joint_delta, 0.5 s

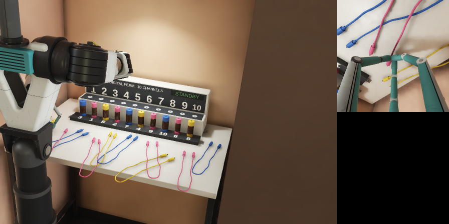R joints 74 -3 -110 98 56 -79 13, 456 199 35, 26 -1 -97, -11 99 -4, 0, tips 0 -10 197, 4 -2 198, 0 5 197. Torso joints 495. Base. Camera -886 -646 864, 88 19 -43, 25 -97 8

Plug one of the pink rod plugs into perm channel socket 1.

R487498490485488511498534t500482502i520515501m477509502
